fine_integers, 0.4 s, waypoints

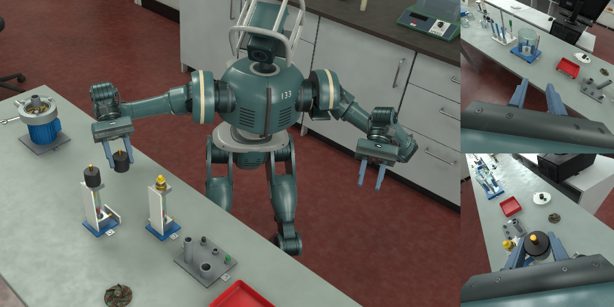R 392 -459 272, 75 25 -62, 31 -95 0, 43. L 521 220 270, 77 -36 -53, -42 -91 -1, 36. Base. Camera 1480 -313 1151, -78 11 -62, 11 99 5
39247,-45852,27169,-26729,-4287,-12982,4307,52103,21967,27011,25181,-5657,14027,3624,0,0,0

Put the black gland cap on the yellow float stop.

39147,-45474,25612,-26593,-4441,-13046,3300,52090,21948,27024,25176,-5656,14032,3624,-3,2,-1
